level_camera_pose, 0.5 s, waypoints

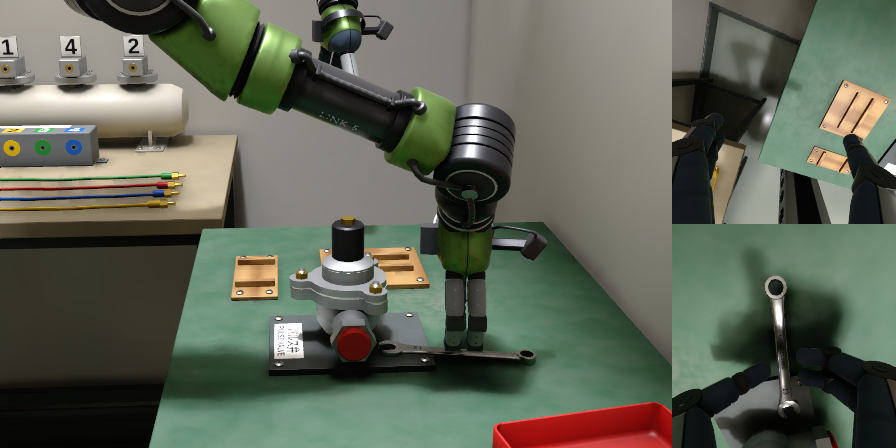R 135 433 890, 0 100 -3, -5 -3 -100, 24, tips 0 -21 130, 12 20 131, -12 20 131. L 6 265 1348, 0 100 0, 32 0 -95, 126, tips 0 75 145, 12 -73 147, -12 -74 147. Base. Camera 457, 0 32 95, 100 0 0
R534608473500600497495497400024t500500500i500500500m500500500 L502566587500600500532500405126t500500500i500500500m500500500 B500500500

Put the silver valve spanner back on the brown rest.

R534614473500600497495497400025
